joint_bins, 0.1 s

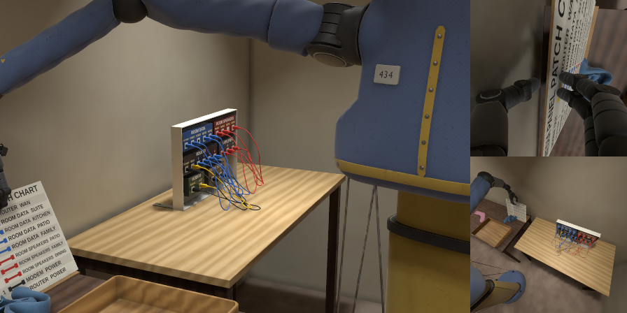R joints -62 117 13 59 -46 31 -16, 653 -993 1062, 2 -7 -100, -31 95 -8, 30, tips 0 -27 176, 15 27 178, -15 26 178. Torso joints 921. Base. Camera 1307 574 1573, -71 -67 -23, -68 73 0

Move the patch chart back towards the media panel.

129 128 128 129 128 128 128 39 128 130 128 128 127 128 128 127 128 128 128 128 128
